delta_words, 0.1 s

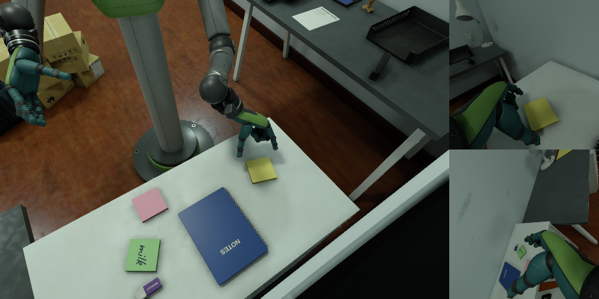R -380 425 419, 84 21 -50, -54 40 -74, 96, tips 15 -12 123, 21 106 124, 4 106 125, -13 107 122, -28 104 102. L 101 649 434, 11 89 -44, -97 1 -24, 65, tips 15 8 124, 16 -101 125, 6 -43 74, -10 -40 66, -22 -39 59. Camera 714, 1 83 56, 100 -1 0

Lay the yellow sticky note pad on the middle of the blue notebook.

R right 0 tipaway 0 L right 1 down 13 near 8 tipaway 0 open 1i500500500m500500501r500500500l500500500
